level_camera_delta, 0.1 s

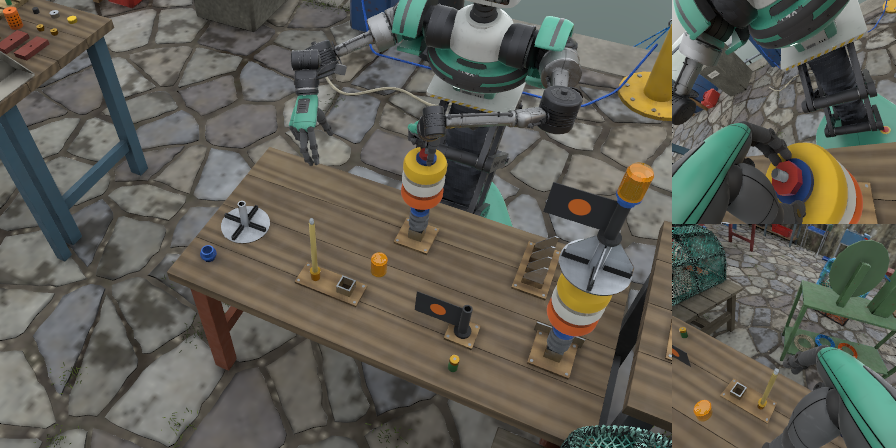R -57 1112 1234, 31 94 -12, -36 0 -93, 96, tips 15 -12 123, 23 106 124, 6 106 125, -10 40 66, -22 40 59. L 227 1165 1259, 1 100 -1, 4 -1 -100, 49, tips 15 -15 124, 24 -79 125, 6 -79 125, -10 -40 66, -22 -39 60. Base. Camera 1523, -1 76 65, 100 2 0

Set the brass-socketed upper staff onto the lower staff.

R497511496500503500500t500507502i500498501m500497500r500500500l500500499 L500488500500500500503t500503500i500497500m500497500r500499499l500500500 B500500500
